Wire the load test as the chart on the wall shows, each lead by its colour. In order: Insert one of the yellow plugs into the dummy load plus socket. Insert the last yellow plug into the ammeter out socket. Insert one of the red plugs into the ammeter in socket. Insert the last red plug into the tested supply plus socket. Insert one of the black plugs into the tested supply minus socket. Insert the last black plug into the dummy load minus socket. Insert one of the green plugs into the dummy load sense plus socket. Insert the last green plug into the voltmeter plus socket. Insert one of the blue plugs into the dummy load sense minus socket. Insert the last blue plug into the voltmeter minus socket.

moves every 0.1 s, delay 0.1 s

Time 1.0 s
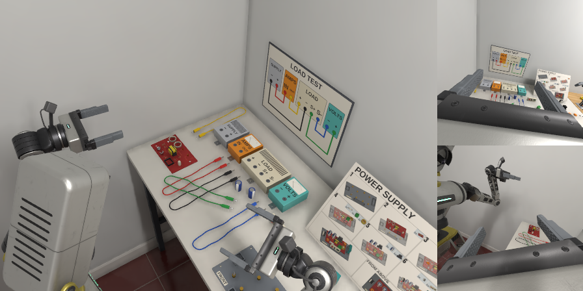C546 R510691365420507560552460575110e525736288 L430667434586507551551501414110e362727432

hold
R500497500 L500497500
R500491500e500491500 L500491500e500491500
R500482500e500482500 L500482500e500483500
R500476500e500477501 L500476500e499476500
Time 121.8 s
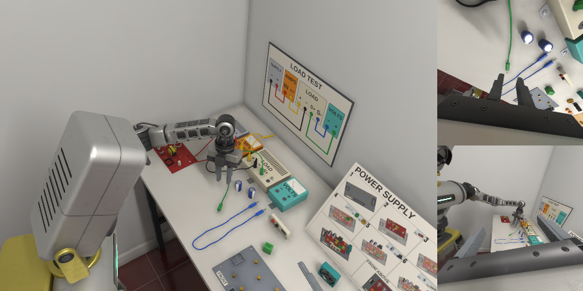C546 R527675326464507593584460536110e499719252 L504754448495595469592492461027e436713460

L497528492493495507500
L498517495
L499508498
hold
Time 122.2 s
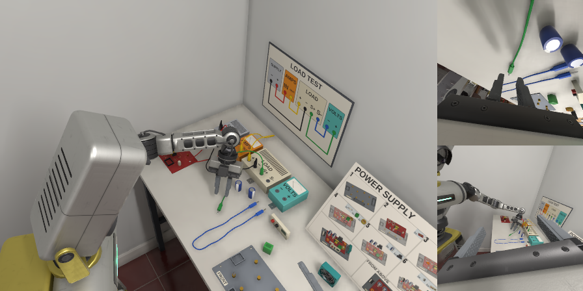C546 R527675326464507593584460536110e499719252 L503766444486589456595500470027e439718457

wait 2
L500500500
L500501499
L500505497
L500511495
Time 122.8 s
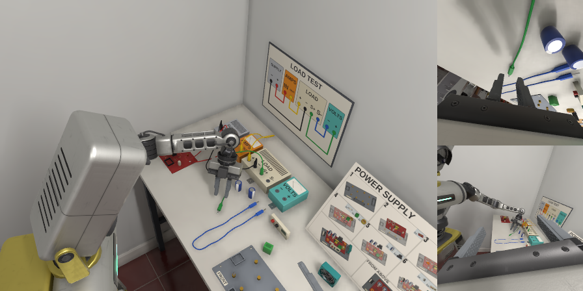C546 R527675326463507593584460536110e499719252 L503767444487589456595500470027e439718457

L499519491
L498524489501501500500
L497521490
L498514493500500500500
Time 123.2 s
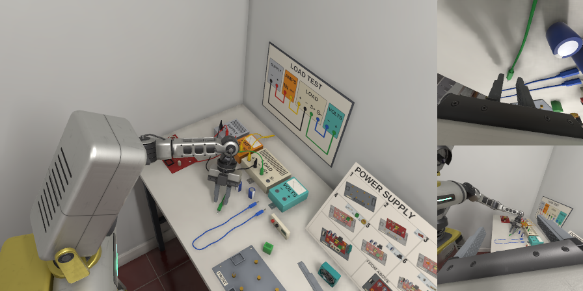C546 R527675326463507593584460536110e499719252 L502775441486589457595500470027e438721455

L499507497
L500502499
L500501500500500500473
hold
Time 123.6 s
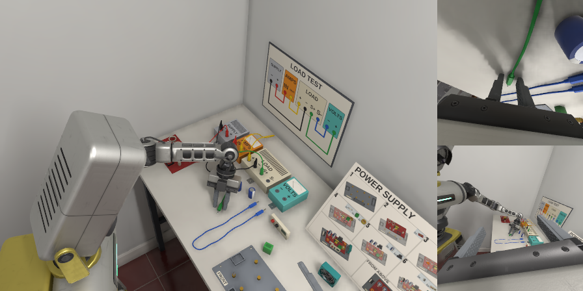C546 R527675326463507593584460536110e499719252 L502778439486589457595500469027e438722454

hold
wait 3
L500493500
L500483500
L502468501501501498500
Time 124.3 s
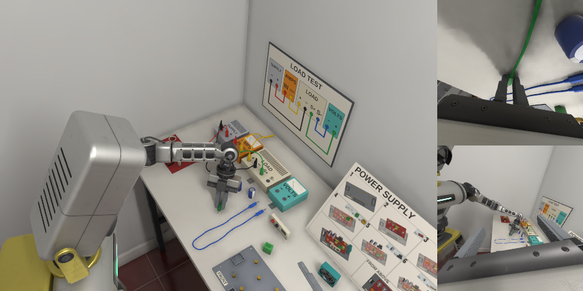C546 R527675326463507593584460536110e499719252 L502778439486589457595500469012e438722455

L503457500503503496500
L507451501509508489500
L512450501514514482500
L518452501517517477500
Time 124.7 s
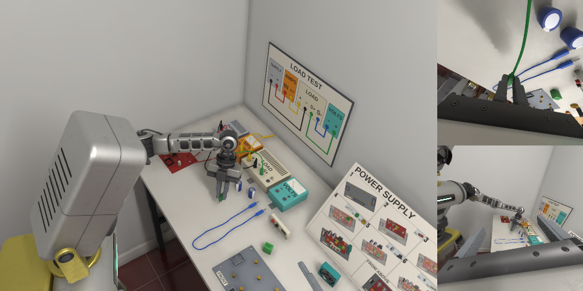C546 R527675326463507593584460536110e499719252 L503761439492593464593494464012e436716458

L525456501518518475500
L533462502519518475500
L540468503519518475500
L546475503518518475500
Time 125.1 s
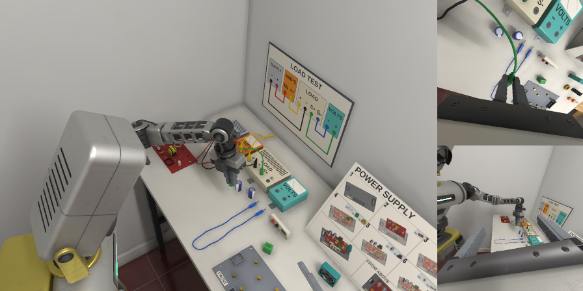C546 R527675326463507593584460536110e499719252 L514741440520597489574478437012e436710461

L549482503518518474500
L551489503519518474500
L552495503519518474500
L552504503519519474500
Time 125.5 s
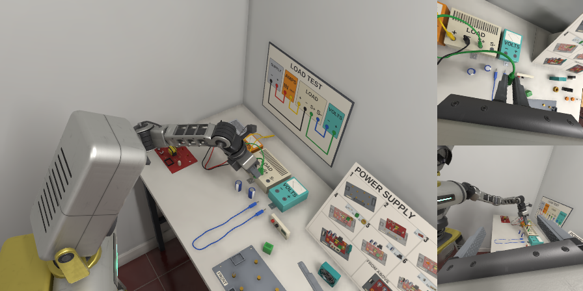C546 R527675326463507593584460536110e499719252 L535733441554584505544476414012e440710460

L550514503519518475500
L540529502517516476500
L529540502515515479500
L515547501510510487500
